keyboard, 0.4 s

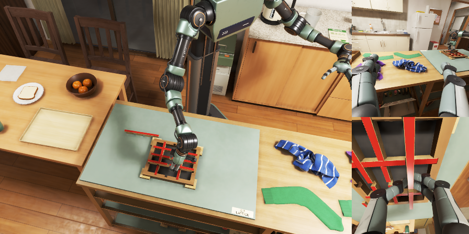R -12 1226 626, -27 96 0, -20 -5 -98, 6, tips 0 -12 145, 12 12 146, -12 11 146. L 851 1007 999, -44 11 -89, -90 -1 44, 126, tips 0 75 145, 12 -74 147, -12 -74 147. Base. Camera 1290, 0 80 61, 100 0 0

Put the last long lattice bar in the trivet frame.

R> f5 w1 k1 j1 x6
